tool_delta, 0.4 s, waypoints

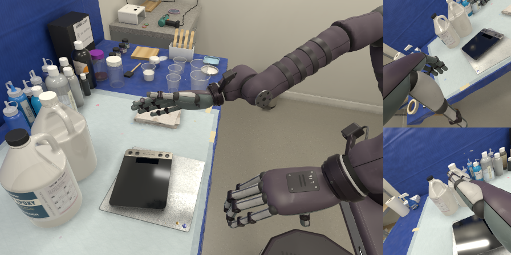R -26 417 442, -45 45 -77, -87 -2 49, 32, tips 61 118 82, 27 159 110, 4 171 116, -18 161 111, -41 136 97. L 177 405 218, 0 100 0, 98 0 -18, 114, tips 15 24 137, 21 -109 141, 4 -109 141, -13 -110 136, -28 -111 118. Camera 713, 5 67 74, 100 -8 0

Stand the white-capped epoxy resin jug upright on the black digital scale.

R517566600491541511501t501500500i500500500m500499501r500501500l500502498 L500500500
